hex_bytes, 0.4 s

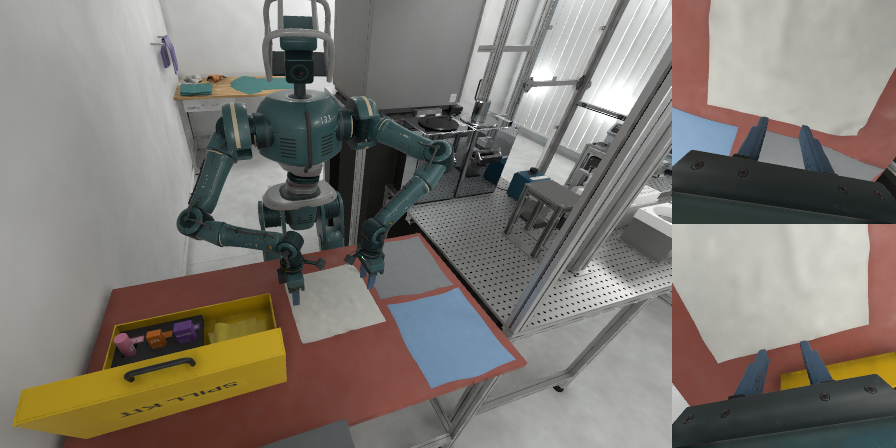R -104 784 659, 1 100 -1, 30 -2 -95, 45. L 131 781 729, -1 100 -1, -36 1 93, 44. Base. Camera 843, 2 60 80, 100 -4 0

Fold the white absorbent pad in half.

7FE83F80F8227F28029778007CB80D80B7F48B399D800800800
